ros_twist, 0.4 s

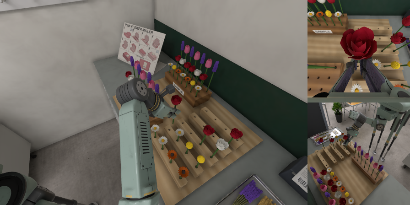R 782 52 196, 65 1 -76, 1 -100 0, 5. Base. Camera 549 -226 645, 31 60 -74, 88 -47 -2

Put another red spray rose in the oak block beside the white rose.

twist: {linear: {x: -0.134, y: 0.197, z: 0.003}, angular: {x: 0.00, y: 0.00, z: 0.00}}
gripper: {position: 0.005}
cmd_vel: {linear: {x: 0.000, y: 0.000}, angular: {z: 0.000}}
